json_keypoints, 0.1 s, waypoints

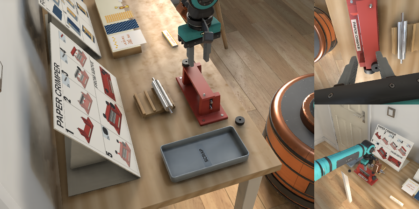R 671 -100 140, 1 1 -100, 100 -3 1, 40. Camera 1067 576 765, -24 -65 -72, -91 42 -7
{"arm": {"points": [669.9, -100.8, 260.2, 640.8, -98.9, 140.0, 700.7, -100.8, 140.4]}}

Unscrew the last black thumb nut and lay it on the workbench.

{"arm": {"points": [677.6, -125.4, 257.0, 654.3, -106.7, 136.9, 701.1, -144.2, 137.0]}}
